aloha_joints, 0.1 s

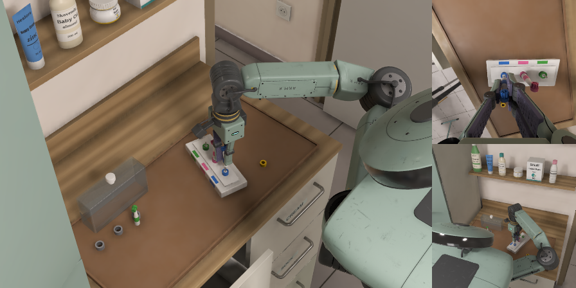R joints 72 111 -71 117 -63 96 -20, 613 -55 105, 0 0 -100, 94 -34 0, 10. Torso joints 618. Base. Camera -41 720 1260, 45 -51 -74, -75 -66 0
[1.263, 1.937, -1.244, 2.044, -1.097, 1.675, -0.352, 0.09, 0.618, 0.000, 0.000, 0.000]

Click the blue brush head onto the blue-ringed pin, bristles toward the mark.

[1.264, 1.931, -1.254, 2.052, -1.106, 1.666, -0.345, 0.00, 0.618, 0.000, 0.000, 0.000]
